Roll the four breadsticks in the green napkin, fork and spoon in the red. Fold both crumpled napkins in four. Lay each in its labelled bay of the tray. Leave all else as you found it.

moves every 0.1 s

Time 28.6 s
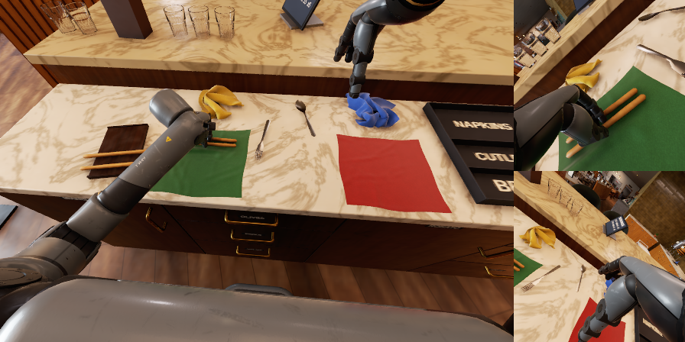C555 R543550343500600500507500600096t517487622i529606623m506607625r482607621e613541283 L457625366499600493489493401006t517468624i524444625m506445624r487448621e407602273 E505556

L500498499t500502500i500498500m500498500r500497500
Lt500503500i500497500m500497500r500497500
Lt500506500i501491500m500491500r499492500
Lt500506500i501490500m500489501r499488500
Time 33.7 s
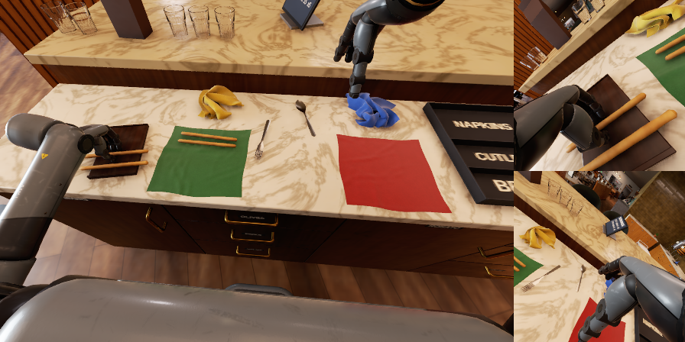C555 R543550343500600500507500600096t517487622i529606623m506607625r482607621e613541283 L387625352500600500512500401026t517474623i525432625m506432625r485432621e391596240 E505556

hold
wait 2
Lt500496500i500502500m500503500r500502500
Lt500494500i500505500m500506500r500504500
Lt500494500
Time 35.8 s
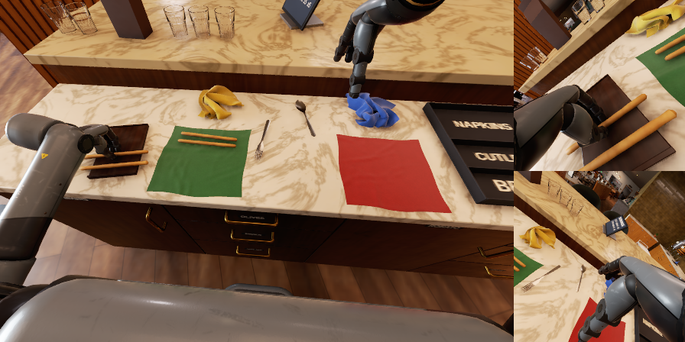C555 R543550343500600500507500600096t517487622i529606623m506607625r482607621e613541283 L387624352500600500512500401008t516467624i524442624m506442625r487445621e391596240 E505556

L500487500
L500481500
L502480500
L510485501500501500500
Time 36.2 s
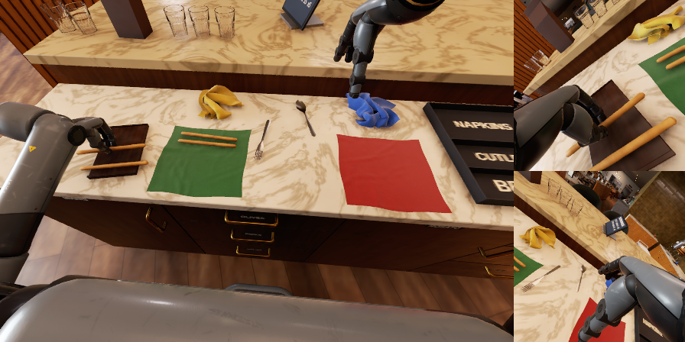C555 R543550343500600500507500600096t517487622i529606623m506607625r482607621e613541283 L387617352500600500512500401007t517466624i525442625m506442625r487445621e389595241 E505556

L520491502500502500500
L531495503500503500500
L540497504500504500500
L547498504500505500500
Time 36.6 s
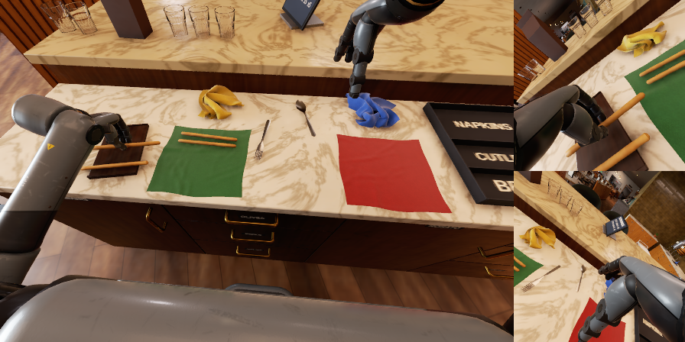C555 R543550343500600500507500600096t517487622i529606623m506607625r482607621e613541283 L402615353500600500507500400007t517466624i525442625m506442625r487445621e390595244 E505556

L549498505500505500500
L548499505500505499500
L545500504500505499500
L542501503500504500500
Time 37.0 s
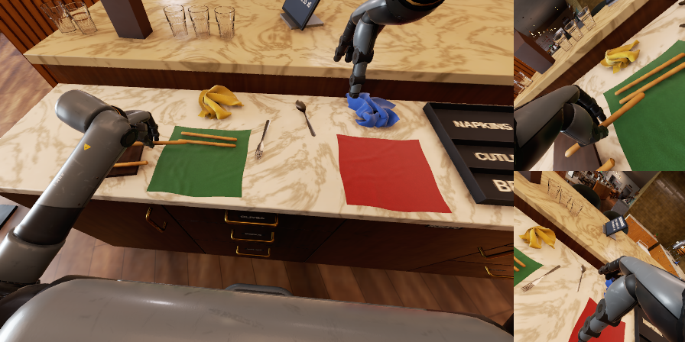C555 R543550343500600500507500600096t517487622i529606623m506607625r482607621e613541283 L420615355500600500501500400007t517466624i525442625m506442625r487445621e393597251 E505556

L539502504500504500500
L538504504500504499500
L538506503500504499500
L538508503500504500500
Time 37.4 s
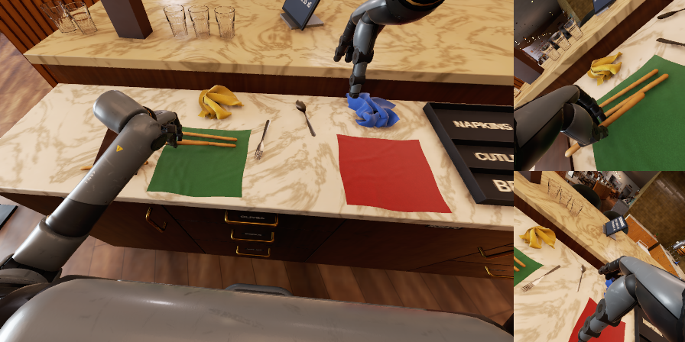C555 R543550343500600500507500600096t517487622i529606623m506607625r482607621e613541283 L439617357500600500494500400007t517466624i525442625m506442625r487445621e397600257 E505556

L537509503500504500500
L535510503500504500500
L532510503500504499500
L525508502
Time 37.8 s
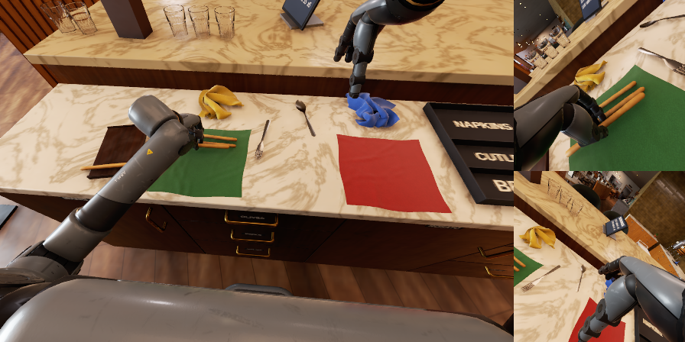C555 R543550343500600500507500600096t517487622i529606623m506607625r482607621e613541283 L453621359500600500488500401007t517466624i525442625m506442625r487445621e402602263 E505556

L517506501500502500500
L508502501
L502500500i500504498m500502499
hold
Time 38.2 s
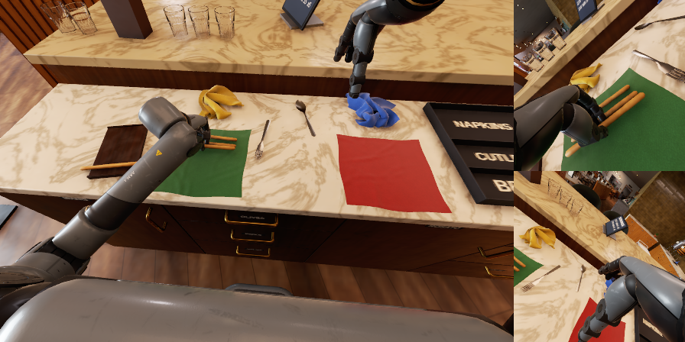C555 R543550343500600500507500600096t517487622i529606623m506607625r482607621e613541283 L457622359500600500487500401007t517466624i525442624m506442625r487445621e404603265 E505556

hold
L500502500
L500504500500499500500
L500506500500498500500
